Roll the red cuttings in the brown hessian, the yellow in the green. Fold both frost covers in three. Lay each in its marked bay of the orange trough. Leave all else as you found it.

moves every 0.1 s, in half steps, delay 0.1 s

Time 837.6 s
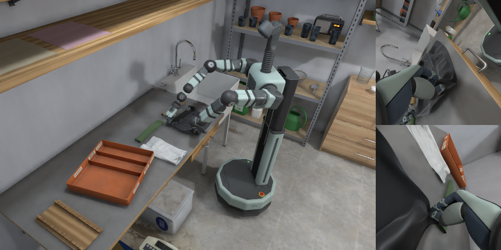C539 R478789618482598511438497422000t513534603i519544606m504542605r489538602e547704672 L519787592481598511474506404000t515460601i518450606m504454604r490458602e565692551

Rt502516494m500494497
hold
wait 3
L501500501
hold
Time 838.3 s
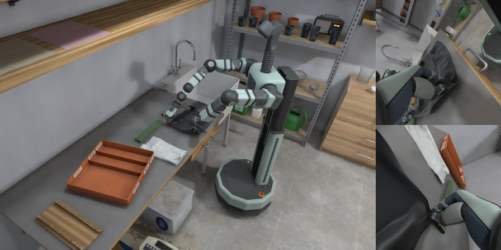C539 R478789618482598511438497422000t511533604i516544606m504542605r489538602e547703673 L519786592482598511474506404000t515460601i518450606m504454604r490458602e565691551

hold
hold
R506500506
R508500511
R508502517
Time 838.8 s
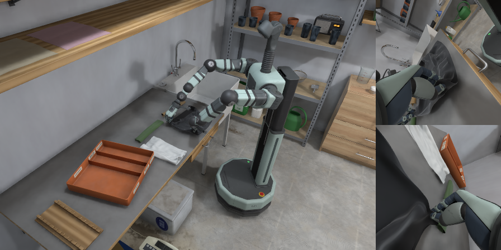C539 R478789618482598511438497421000t511533604i516544606m504542605r489538602e547703673 L519786592482598511474506404000t515460601i518450606m504454604r490458602e565691551

R511504520
R514506523501500501500
R514508523
R514510523
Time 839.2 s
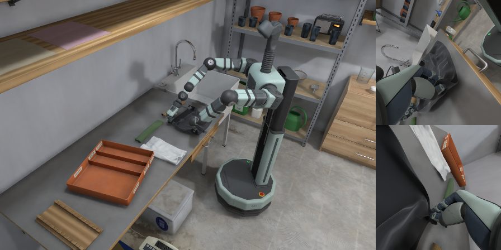C539 R480790623481597512438498421000t511533604i516544606m504542605r489538602e547702677 L519786592482598511474506404000t515460601i518450606m504454604r490458602e565691551

R514510520
R512510519
R511512517
R510512516
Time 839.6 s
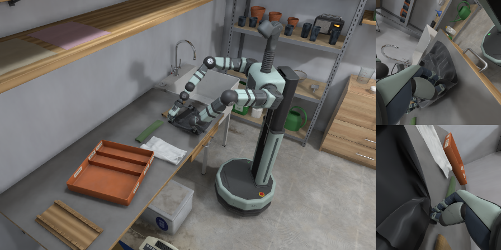C539 R483793627481597512438497422000t511533604i516544606m504542605r489538602e547701680 L519786592482598511474506404000t515460601i518450606m504454604r490458602e565691551

R508508511
hold
hold
R503500500
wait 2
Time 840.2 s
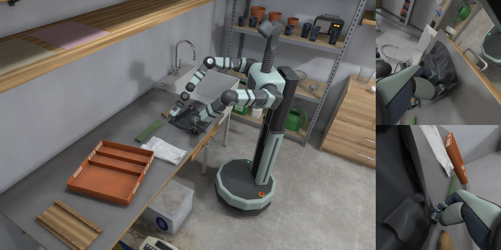C539 R484795628481598512438498421000t511533604i516544606m504542606r489538602e546702682 L519786592482598511474506404000t515460601i518450606m504454604r490458602e565691551

hold
R503498503t503515494i501488495m500495497r500501500
R504498504t502509497i501494497m500498498r500503500
R506498506t501500500i501503500m500505500r500507500
R506498506i500503500m500503500
R504498507497500500500t501496501i500505499m500506500r500507500
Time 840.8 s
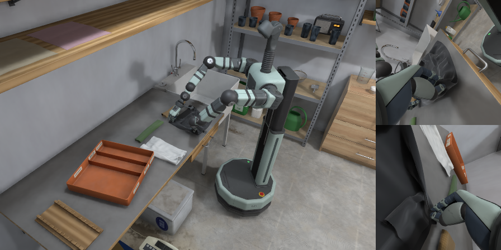C539 R484794629481597512438498421000t512533604i518544606m503543605r490541602e546702683 L519786592482598511474506404000t515460601i518450606m504454604r490458602e565691551

R503496506t500497501i500503499m500503500r500504500
R504496504t500495500i500505499m500505500r500506500
R504496501500498500500t500498500i500502500m500502500r500503500
R503494500t500496500i500504501m500504500r500505500
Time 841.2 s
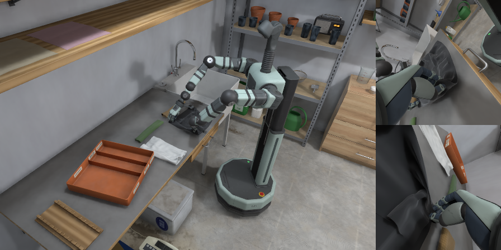C539 R484794630481598511438497421007t512530605i518549605m503549605r489549602e547701684 L519786592482598511474506404000t515460601i518450606m504454604r490458602e565691551

R501492499t500498500i500501501m500502500r500502500
R503488497t500495500i500504500m500505500r500505500
R503484497t500499500i500501500m500501500r500501500
R500482497t500496500i500504500m500504500r500504500
